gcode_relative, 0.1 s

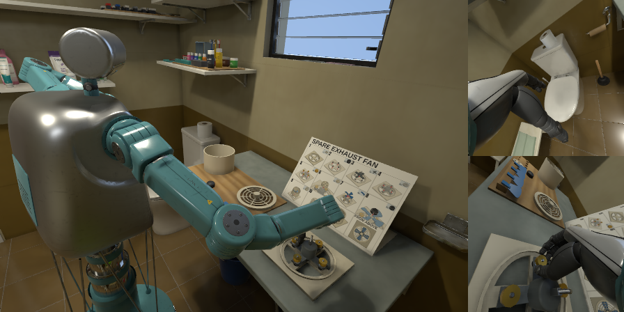R 419 -536 45, 0 0 -100, 67 74 0, 21, tips 15 27 124, 24 67 126, 6 60 126. L 365 446 157, 0 0 -100, -91 -42 0, 96, tips 15 12 123, 21 -106 124, 4 -106 125. Base. Camera -194 -767 627, 69 59 -42, 66 -75 4

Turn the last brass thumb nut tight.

T1 G91 G1 X0.0 Y0.0 Z0.0 A0.0 B0.0 C0.0 S10.5
T1 M100 (thumb) 1.0 8.0 -2.1
T1 M100 (index) -1.0 -3.9 -1.0
T1 M100 (middle) 0.0 -3.6 -1.6
